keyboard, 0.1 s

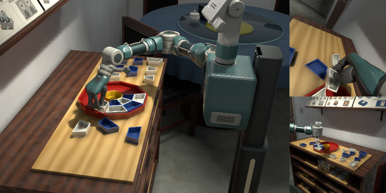R -173 836 1381, 0 100 1, -65 1 -76, 0, tips 15 40 124, 24 52 126, 5 54 125, -10 43 56, -22 42 51. Base. Camera 944, 1 49 87, 100 -3 0

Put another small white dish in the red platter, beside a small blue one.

> f2 w22 q3
